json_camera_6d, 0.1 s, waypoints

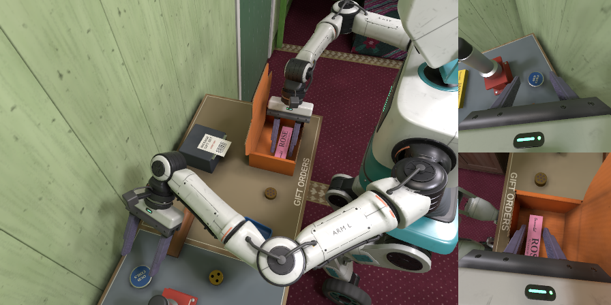R 170 -8 1007, -9 86 50, -95 -22 22, 47. L -216 260 758, -33 89 31, -83 -43 35, 80. Base. Camera 842, -4 -58 -81
{"right": {"position": [0.170, -0.008, 1.007], "rotation": [-0.299, 0.458, -0.837, -0.950, -0.224, 0.217], "gripper": 0.047}, "left": {"position": [-0.216, 0.260, 0.758], "rotation": [-0.443, 0.142, -0.885, -0.834, -0.427, 0.349], "gripper": 0.080}, "base": [0.000, 0.000, 0.000]}

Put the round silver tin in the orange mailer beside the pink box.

{"right": {"position": [0.170, -0.045, 0.970], "rotation": [-0.298, 0.456, -0.839, -0.950, -0.227, 0.214], "gripper": 0.047}, "left": {"position": [-0.221, 0.287, 0.779], "rotation": [-0.446, 0.139, -0.884, -0.832, -0.430, 0.352], "gripper": 0.080}, "base": [0.000, 0.000, 0.000]}
